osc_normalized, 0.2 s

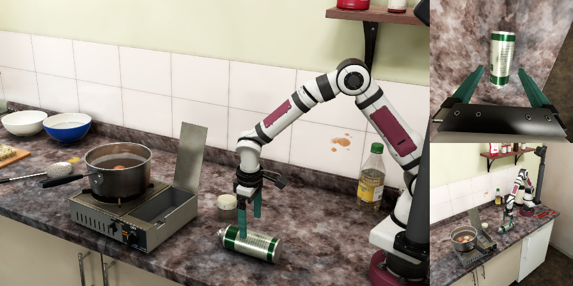R 349 195 102, 4 -13 -99, -27 95 -14, 80. Camera -309 1016 774, 64 -66 -39, -71 -70 2

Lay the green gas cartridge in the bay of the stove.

[0.004, -0.024, -0.152, -0.001, 0.005, -0.011, -1.00]
